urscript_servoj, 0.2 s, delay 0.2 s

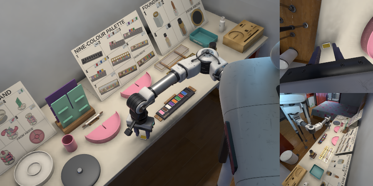R joints -27 89 -90 105 -91 90 -31, 326 485 815, 0 0 -100, 29 96 0, 39. Torso joints 562. Base. Camera -369 347 1909, 65 11 -75, 4 -99 -11
servoj([-0.4753, 1.5612, -1.5737, 1.8403, -1.5826, 1.5675, -0.5336])
rq_move(165)
set_torso([0.562])
set_base([0.000, 0.000, 0.0000])

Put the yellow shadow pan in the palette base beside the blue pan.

servoj([-0.4720, 1.5518, -1.5868, 1.8414, -1.5954, 1.5572, -0.5437])
